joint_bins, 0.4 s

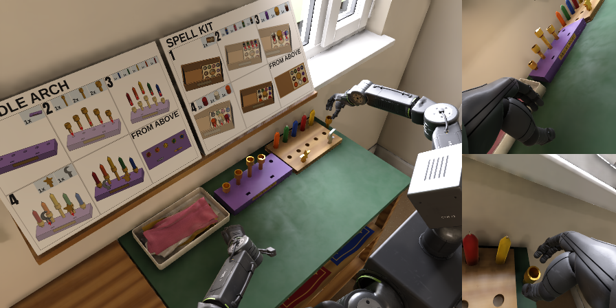R joints 100 57 -117 60 89 -39 48, 658 -490 100, 14 22 -97, 82 -57 -1, 43, tips 13 12 104, 20 67 105, 5 67 105, -8 34 56, -18 33 49. L joints 103 68 -123 130 37 -39 62, 467 186 69, 15 -7 -99, -88 45 -17, 38, tips 13 -14 105, 18 -64 105, 3 -64 105, -10 -65 102, -23 -67 92. Torso joints 651. Base. Camera 19 597 1091, 53 -45 -72, -65 -76 0

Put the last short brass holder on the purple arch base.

118 123 132 107 146 132 105 136 128 128 128 128 128 128 128 128 128 128 128 128 128 128 128 128 128 128 128 128 128 128 119 128 128 128 128 128 128 128 128 128 128 128 128 128 128 128 128 128 128 128
